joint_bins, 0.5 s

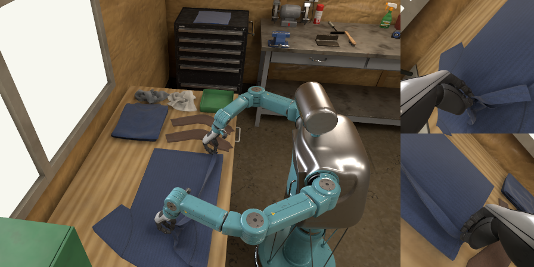R joints 94 43 -83 104 69 -84 61, 533 -182 866, -32 0 -95, 95 0 -32, 0, tips 16 44 122, 22 56 125, 4 53 124. L joints 99 39 -83 58 81 -75 14, 656 322 885, -32 3 -95, -94 9 33, 0, tips 15 -48 121, 23 -56 124, 3 -55 124. Torso joints 210. Base. Camera 452 1007 1979, 10 -76 -64, -99 -14 1

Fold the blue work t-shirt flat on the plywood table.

127 125 127 122 129 128 125 0 128 128 128 128 128 128 128 128 128 123 120 127 115 126 132 125 0 128 128 128 128 128 128 128 128 128 128 128 128 128
